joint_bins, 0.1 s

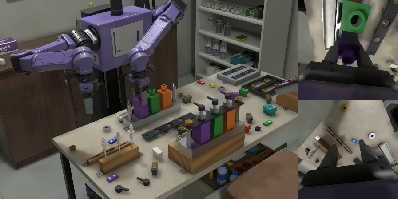R joints 152 93 39 117 -42 -126 13, 400 -420 202, -1 0 -100, -84 54 0, 58. L joints 120 -15 61 84 -32 -72 7, 386 -147 121, 0 0 -100, 100 -6 0, 47. Torso joints 735. Base. Camera 1576 -1066 926, -68 56 -47, 65 76 -5

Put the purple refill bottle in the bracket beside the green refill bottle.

128 128 128 128 128 128 128 158 127 128 127 128 127 129 128 101 128 128 128 128
